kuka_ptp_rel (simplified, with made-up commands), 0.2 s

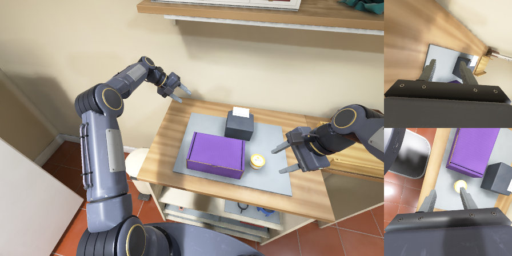R joints 5 3 9 112 -1 60 -112, 383 -180 192, 9 34 -94, 89 39 23, 53. L joints 16 55 10 45 17 72 2, 685 216 135, 23 -67 -71, 24 -67 71, 53. Torso joints 471. Base. Camera 49 20 662, 64 16 -75, 24 -97 0

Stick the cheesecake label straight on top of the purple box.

R: PTP_REL {A1 -0.02, A2 -0.01, A3 0.02, A4 0.01, A5 -0.02, A6 0.00, A7 0.05}
SET_base({forward 0.0, left 0.0, turn_left -4.51})
